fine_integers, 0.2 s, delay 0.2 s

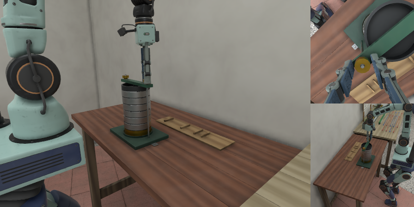R 400 40 270, 1 0 -100, 45 89 0, 37. Base. Camera -24 -561 373, 59 76 -27, 79 -62 -2
39966,4021,26971,7245,30446,-1,3697,0,0,0

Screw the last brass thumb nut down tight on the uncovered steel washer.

39905,4069,26990,1445,31333,-38,3700,5,17,0
